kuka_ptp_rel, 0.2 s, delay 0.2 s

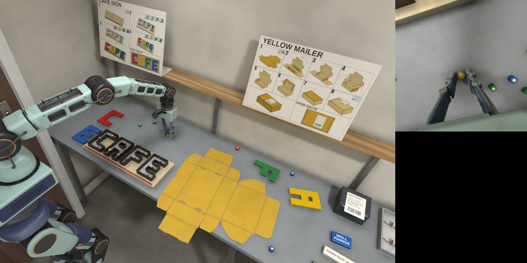R joints 16 77 3 41 -4 63 -14, 687 -181 804, -1 0 -100, -1 100 0, 29. Torso joints 394. Base. Camera -151 -836 1760, 66 36 -66, 52 -85 5

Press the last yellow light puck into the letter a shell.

PTP_REL {A1 0.00, A2 0.03, A3 0.00, A4 -0.05, A5 0.00, A6 0.03, A7 -0.01}
GRIP(9.5)
